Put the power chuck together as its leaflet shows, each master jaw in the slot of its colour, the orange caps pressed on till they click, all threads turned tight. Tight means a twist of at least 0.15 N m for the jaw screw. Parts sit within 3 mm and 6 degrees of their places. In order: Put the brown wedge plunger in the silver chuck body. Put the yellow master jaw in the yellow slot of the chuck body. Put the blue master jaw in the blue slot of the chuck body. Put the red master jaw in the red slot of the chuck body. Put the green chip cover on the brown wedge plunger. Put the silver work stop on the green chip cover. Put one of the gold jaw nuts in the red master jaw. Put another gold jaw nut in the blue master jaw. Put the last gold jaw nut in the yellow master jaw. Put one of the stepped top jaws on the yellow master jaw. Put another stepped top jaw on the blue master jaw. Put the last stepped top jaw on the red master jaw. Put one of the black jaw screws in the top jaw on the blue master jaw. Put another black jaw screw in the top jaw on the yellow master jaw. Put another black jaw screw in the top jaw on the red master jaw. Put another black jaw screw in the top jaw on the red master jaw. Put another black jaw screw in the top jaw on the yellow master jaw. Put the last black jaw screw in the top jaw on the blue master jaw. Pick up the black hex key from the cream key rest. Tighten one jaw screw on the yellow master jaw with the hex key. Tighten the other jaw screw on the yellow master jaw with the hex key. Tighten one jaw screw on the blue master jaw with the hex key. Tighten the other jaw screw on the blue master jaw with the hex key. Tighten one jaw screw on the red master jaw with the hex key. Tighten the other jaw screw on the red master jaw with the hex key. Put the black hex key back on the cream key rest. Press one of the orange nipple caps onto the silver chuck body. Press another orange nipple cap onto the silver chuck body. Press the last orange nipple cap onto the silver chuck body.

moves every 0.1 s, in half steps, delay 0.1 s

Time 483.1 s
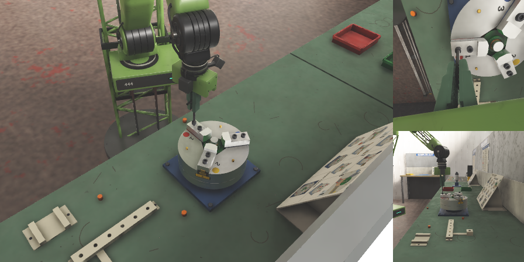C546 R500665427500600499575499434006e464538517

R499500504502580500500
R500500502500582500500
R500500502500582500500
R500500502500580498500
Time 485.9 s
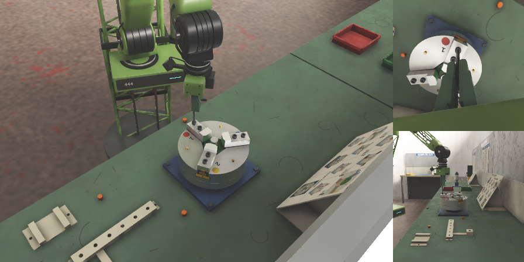C546 R502665428500600501523500597006e464538517

R498500498498584500500
R498500498498582500500
R498500498500576500500
R498496498500544500500
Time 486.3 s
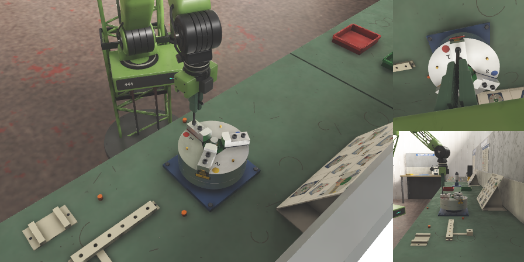C546 R502665427500600500574500567006e464538516

R500492500500506500500
R500488500
R500486500500492500500
R502492500500468500500
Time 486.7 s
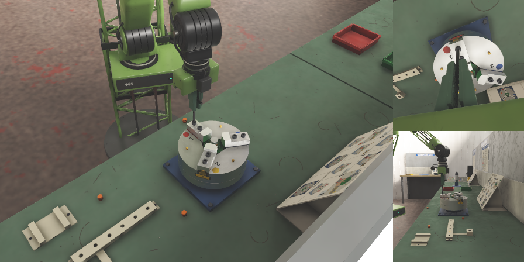C546 R502663427500600500580500560006e464538517

R502496502500438500500
R502500502500422500500
R502500502500420500500
R502500502500420500500
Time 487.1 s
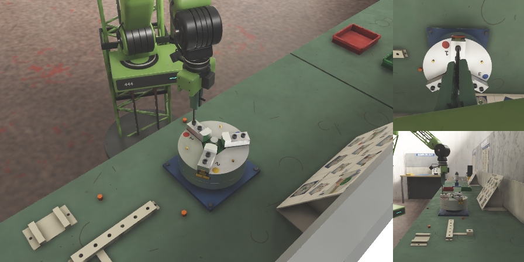C546 R502663428500600500546500589006e464538518

R502500502500420500500
R500500502500418500500
R499500504500418500500
R499500504500418500500
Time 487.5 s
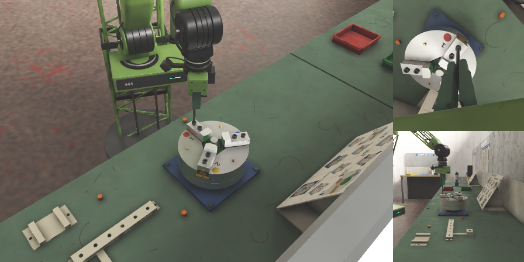C546 R502663428500600500487500599006e464537518

R499500504500420500500
R498500502500420500500
R498500502500418500500
R498500502500418500500
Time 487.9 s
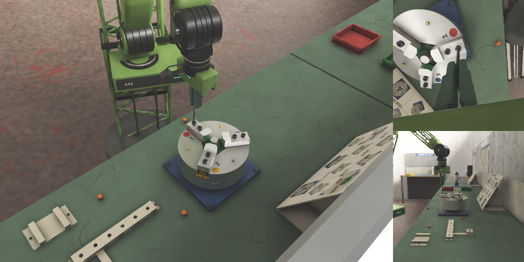C546 R502663429500600500433500574006e464537518

R498498502500420500500
R498498502500420500500
R498500502500418500500
R498500502500418500500
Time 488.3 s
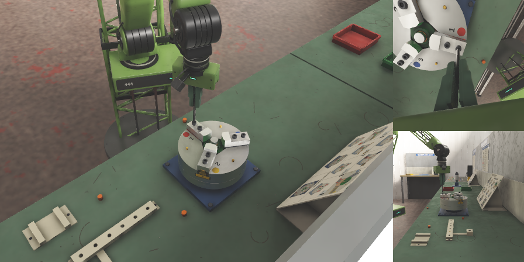C546 R501663429500600500403500523006e463537519

R498500502500418500500
R496500499500418502500
R496500499500420502500
R498500500500420500500
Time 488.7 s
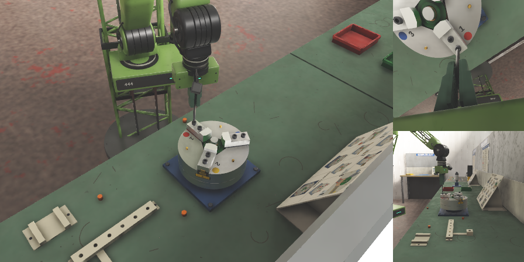C546 R501663429500600500407500463006e463537519

R498500500500418500500
R498500498500418500500
R498500498500418500500
R498500498500420500500
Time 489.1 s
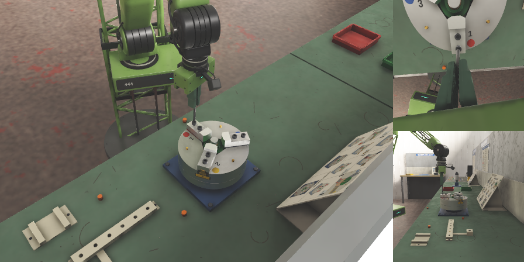C546 R500663429500600500445500417006e463537519

R499500496500420500500
R499500496500418500500
R498500498500418500500
R500500498500418500500
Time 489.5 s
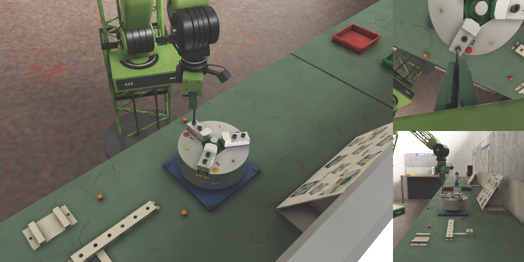C546 R500663428500600500502500400006e463537518

R502500498500418500500
R503500496500420500500
R501498496500420500500
R500500498500418500500
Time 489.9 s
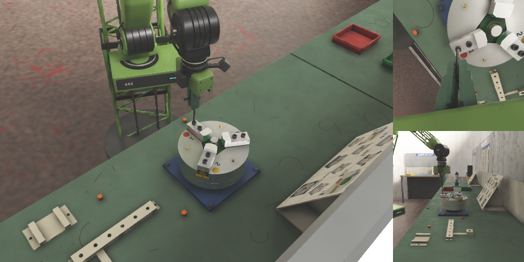C546 R500663428500600500559500419006e463537518

R502500498500418500500
R502502498500434500500
R502508498500466500500
R500512500
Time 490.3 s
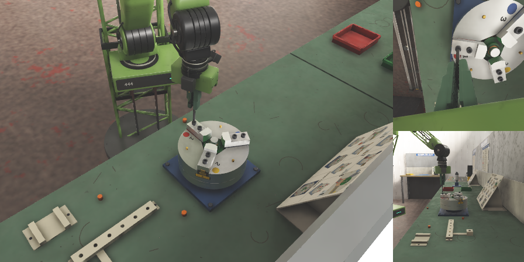C546 R500663427500600500591500459006e463538517

R500512500
R500510500
R500506500500500500500
hold
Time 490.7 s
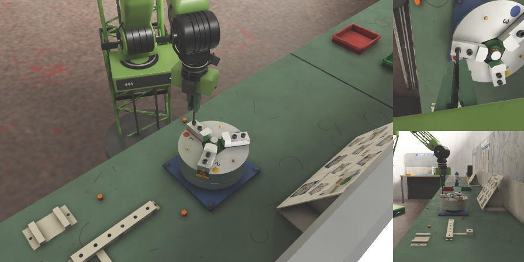C546 R501665427500600500592500460006e464538516

hold
R500500502500534500500
R498500502500566500500
R497500504500580500500
R497500504502582500500
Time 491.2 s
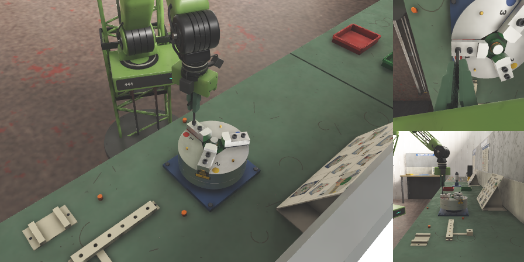C546 R500665427500600499580500440006e464538517

R499500504502580500500
R500500502500580500500
R500500502500580500500
R500500502500580500500
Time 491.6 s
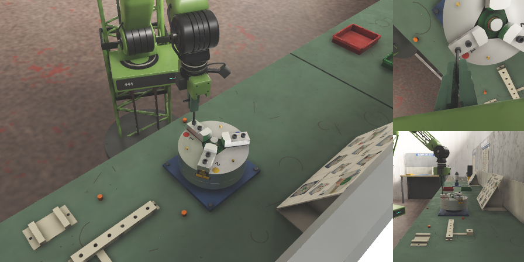C546 R500665428500600500531500405006e463538517

R502500502500580498500
R501500504500582500500
R502500502500582500500
R502500502500580500500
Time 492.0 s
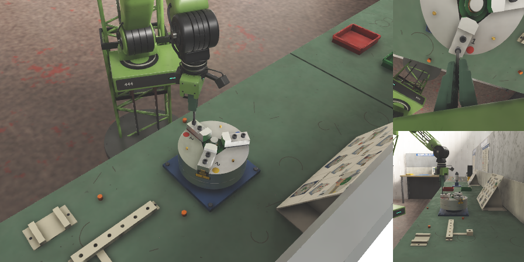C546 R500665429500600500472500404006e463538517

R502500502500580498500
R504500503500580498500
R504500503500580498500
R504500501500582500500
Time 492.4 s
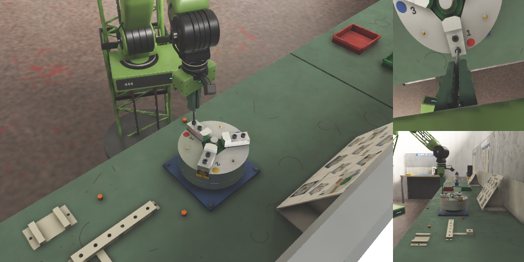C546 R500665429500600500423500436006e464538518

R504500501500582500500
R504500501500580498500
R504500501500580498500
R504500499500580498500
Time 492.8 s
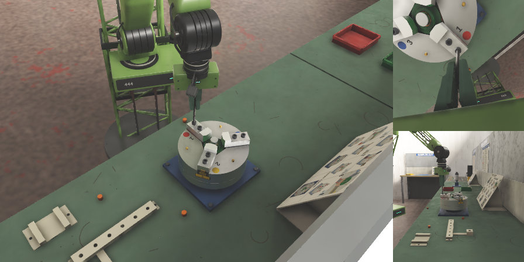C546 R501665429500600500400500492006e464538518

R504500499500580500500
R502500498500582500500
R502500498500582498500
R502500498500580498500
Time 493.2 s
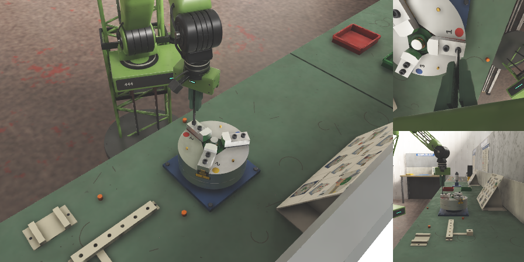C546 R502665429499600501413499550006e464538517

R502500498498580500500
R503500496500580500500
R503500496500582500500
R501500496500582500500
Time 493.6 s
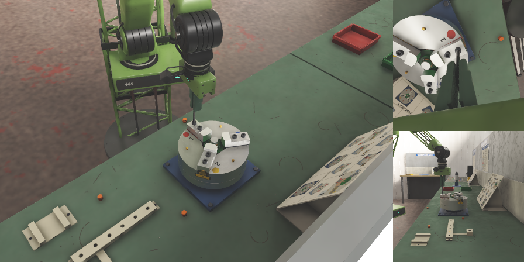C546 R502665429500600500456500590006e464538517

R501500496498580500500
R501500496498580498500
R501500496500582500500
R498500498500582500500
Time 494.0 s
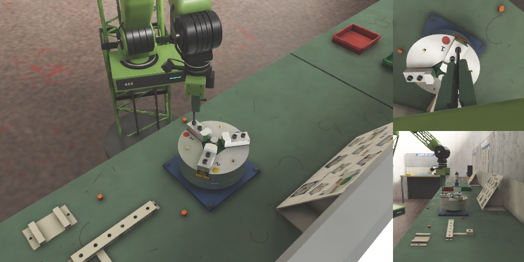C546 R502665428500600500515500599006e464538516

R498500498500584500500
R498500498498584500500
R498500498500578500500
R498496500500542500500
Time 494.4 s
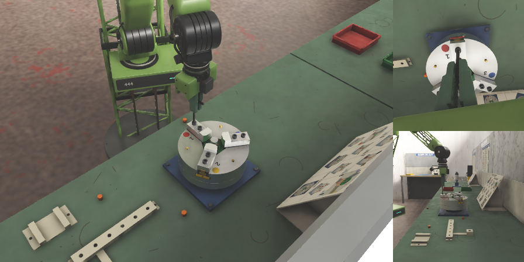C546 R502665427500600500570500571006e464538516

R500492500500504500500
R500488500
R500486500500490500500
R502492500500464500500
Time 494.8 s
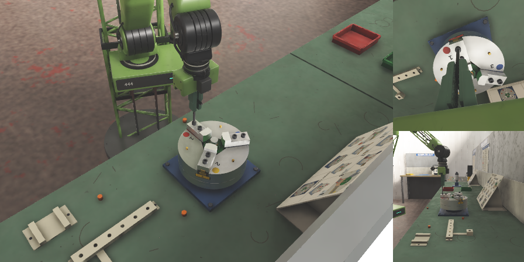C546 R502664427500600500580500559006e464538517

R502496502500436500500
R502500502500422500500
R502500502500420500500
R502500502500420500500
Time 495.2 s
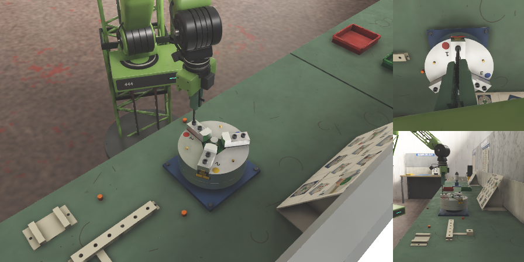C546 R502663428500600500551500586006e464538518

R502500502500420500500
R500500502500418500500
R499500504500418500500
R499500504500418500500
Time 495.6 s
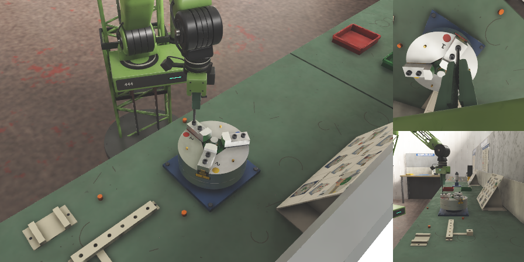C546 R502663428500600500493500600006e464538518

R500500502500420500500
R498500502500420500500
R497500504500418500500
R497500504500418500500
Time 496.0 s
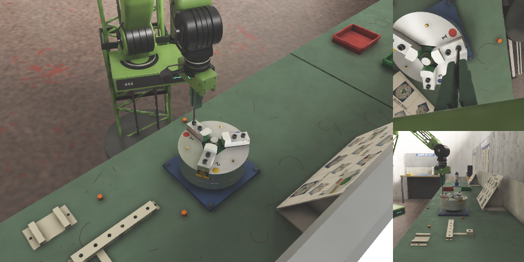C546 R502663429500600500438500578006e464537518

R498500502500420500500
R498498502500420500500
R498498502500418500500
R498500500500418500500
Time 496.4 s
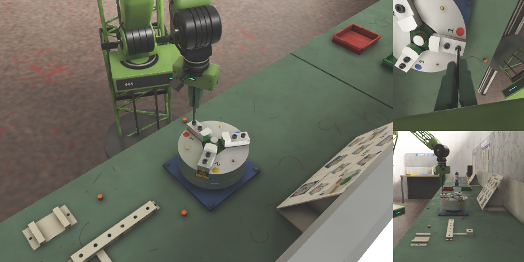C546 R501663429500600500404500529006e463537519

R496500499500418500500
R496500499500418500500
R498500500500420500500
R498500500500420500500
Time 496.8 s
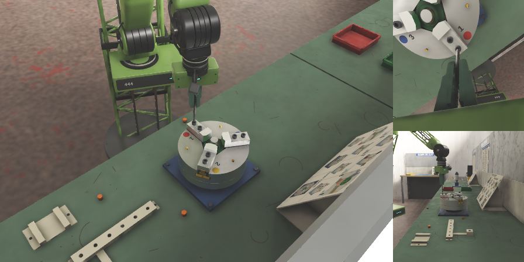C546 R501663429500600500405500468006e463537519

R498500498500418500500
R496500497500418500500
R498500498500418500500
R498500498500418500500
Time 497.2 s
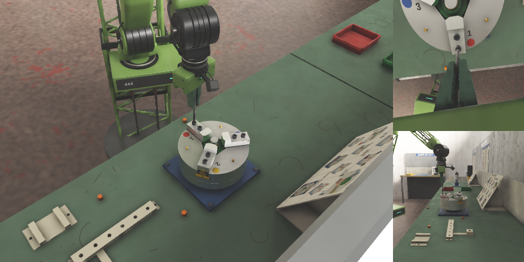C546 R500663429500600500440500420006e463537518

R500500498498420500500
R500500498498420500500
R498498498500418500500
R501500496500418500500
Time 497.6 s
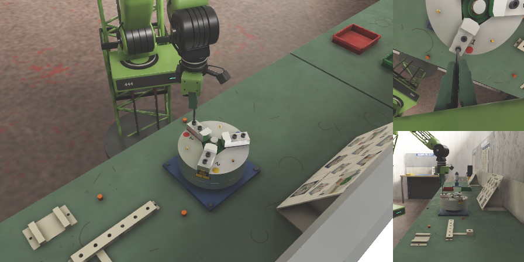C546 R500663428500600500496500400006e463537518

R501502496500420500500
R500500498500420500500
R500500498500418500500
R502500498500418500500
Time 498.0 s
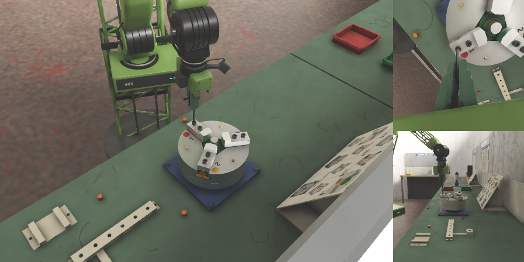C546 R500663428500600500553500416006e463537518

R502498498500418500500
R502502498500436500500
R502510498500470500500
R500514500
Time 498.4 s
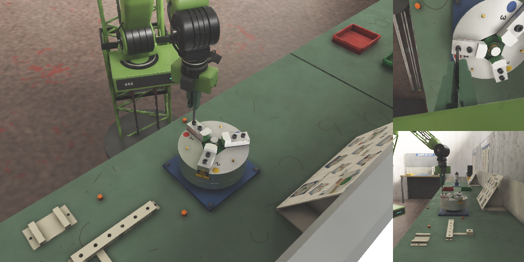C546 R500663427500600500590500457006e463538517

R500512500500500500500
R500508500
hold
R500502500500500500500
